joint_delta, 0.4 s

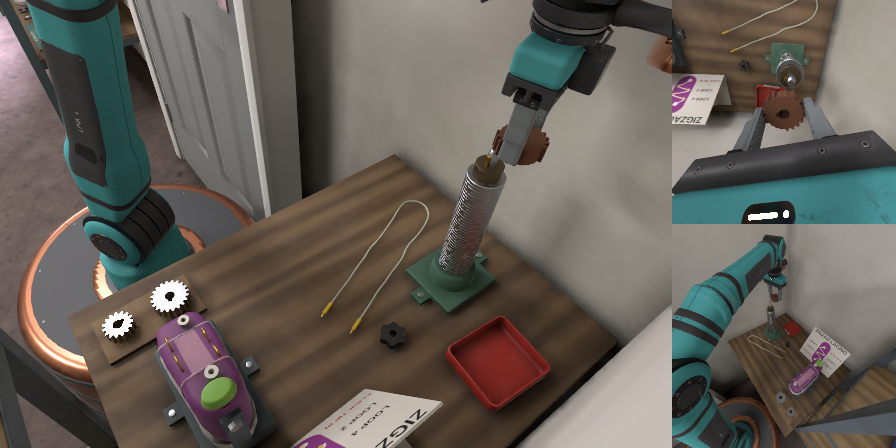R joints -26 7 82 0 91 17, 659 292 1056, 0 0 -100, -15 99 0, 53. Camera 803 -137 1373, -46 46 -76, 69 72 2

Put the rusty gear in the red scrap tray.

R550545533500425228490
